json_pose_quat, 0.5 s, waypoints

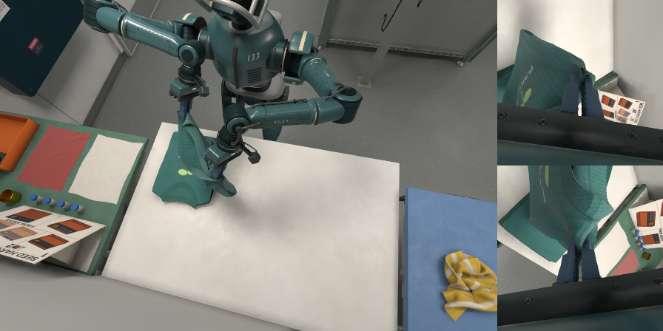R 366 -119 1187, 49 -20 -85, 78 -33 53, 7. L 548 65 1192, 47 -24 -85, 76 -38 53, 6. Base. Camera 739 263 1886, -32 -15 -93, -28 96 -6
{"right": {"position": [0.366, -0.119, 1.187], "rotation": [0.229, 0.801, 0.531, 0.154], "gripper": 0.007}, "left": {"position": [0.548, 0.065, 1.192], "rotation": [0.236, 0.818, 0.504, 0.145], "gripper": 0.006}, "base": [0.000, 0.000, 0.000]}

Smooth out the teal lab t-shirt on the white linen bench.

{"right": {"position": [0.366, -0.118, 1.187]}, "base": [-0.007, 0.083, -0.018]}
